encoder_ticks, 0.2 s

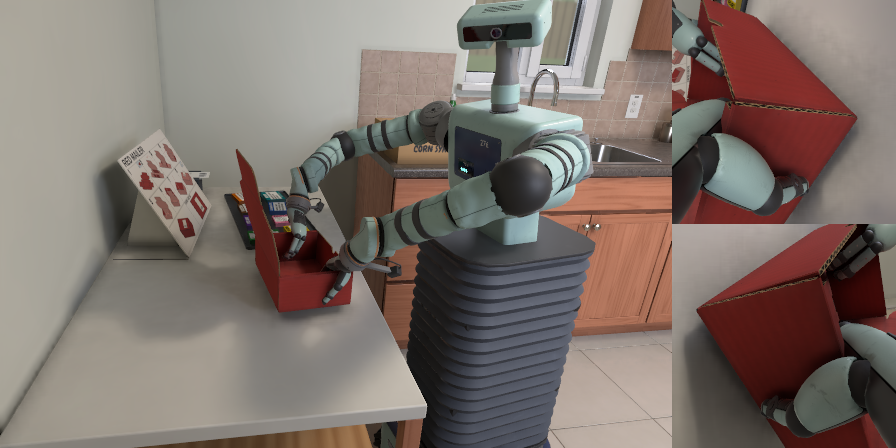R joints 60 53 -61 97 86 -50 -31, 551 -124 839, 43 -7 -90, 4 100 -6, 4, tips 12 32 103, 16 48 104, 4 49 103. L joints 89 58 -103 104 65 -21 -3, 530 115 842, 44 8 -89, -8 100 5, 3, tips 12 -30 103, 18 -45 103, 3 -47 103. Torso joints 229. Base. Camera 830 958 1359, -33 -87 -36, -94 34 5
2734,2648,1354,3150,3021,1479,1696,4,12,32,103,16,48,104,4,49,103,3065,2711,871,3234,2790,1813,2013,3,12,-30,103,18,-45,103,3,-47,103,229,0,0,2048

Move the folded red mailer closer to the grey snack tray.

2735,2646,1353,3154,3015,1477,1705,0,17,62,87,17,29,95,4,42,100,3064,2713,870,3235,2790,1817,2010,0,18,-60,87,16,-28,94,4,-39,99,229,12,-44,2065
